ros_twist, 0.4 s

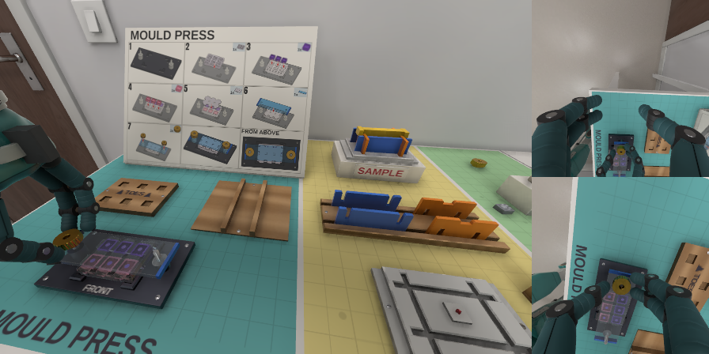R 396 188 48, 0 0 -100, 100 -6 0, 27, tips 0 -23 146, 12 21 147, -12 21 146. L 451 367 139, 0 0 -100, 94 -35 0, 50, tips 0 34 146, 12 -33 146, -12 -32 146. Base. Head -12 34. Camera 195 -18 241, 81 -17 -57, -20 -98 0

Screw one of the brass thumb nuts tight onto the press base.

right_twist: {linear: {x: 0.003, y: -0.003, z: -0.001}, angular: {x: 0.00, y: 0.00, z: 2.23}}
right_gripper: {position: 0.027}
right_thumb: {thumb_x: 0.000, thumb_y: 0.000, thumb_z: 0.000}
right_index: {index_x: 0.000, index_y: 0.000, index_z: 0.000}
right_middle: {middle_x: 0.000, middle_y: 0.000, middle_z: 0.000}
left_twist: {linear: {x: 0.000, y: 0.000, z: 0.000}, angular: {x: 0.00, y: 0.00, z: 0.00}}
left_gripper: {position: 0.050}
left_thumb: {thumb_x: 0.000, thumb_y: 0.000, thumb_z: 0.000}
left_index: {index_x: 0.000, index_y: 0.000, index_z: 0.000}
left_middle: {middle_x: 0.000, middle_y: 0.000, middle_z: 0.000}
cmd_vel: {linear: {x: 0.000, y: 0.000}, angular: {z: 0.000}}
head: {pan: 0.00, tilt: 0.00}
